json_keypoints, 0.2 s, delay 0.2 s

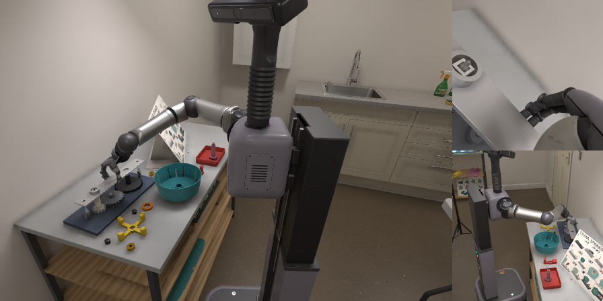R 582 -189 106, 0 1 -100, 94 -35 0, 45, tips 12 10 105, 20 68 106, 5 68 105, -8 36 47. Base. Camera 136 623 688, 0 -88 -47, -100 -1 3
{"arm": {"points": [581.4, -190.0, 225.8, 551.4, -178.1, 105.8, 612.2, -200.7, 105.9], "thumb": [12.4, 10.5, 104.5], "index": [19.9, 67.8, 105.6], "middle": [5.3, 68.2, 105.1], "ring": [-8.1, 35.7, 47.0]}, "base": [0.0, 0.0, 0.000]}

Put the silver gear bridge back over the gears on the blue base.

{"arm": {"points": [580.7, -190.8, 204.0, 558.6, -181.2, 83.8, 605.6, -198.2, 84.2], "thumb": [13.4, 27.6, 102.1], "index": [19.1, 58.1, 104.4], "middle": [5.1, 59.9, 103.4], "ring": [-8.1, 35.3, 47.3]}, "base": [-0.2, 0.2, 0.000]}
